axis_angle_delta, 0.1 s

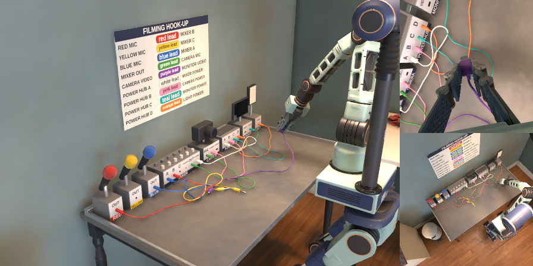R 429 -223 159, 51 -11 -86, -70 -63 -33, 20. Base. Camera -370 1453 899, 57 -73 -39, -79 -61 -3

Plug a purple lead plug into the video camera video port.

position: 4.0 3.3 -1.8; rotation: -0.10 0.00 0.99 9.4; gripper: 0.0
base: 0.0 0.0 0.0
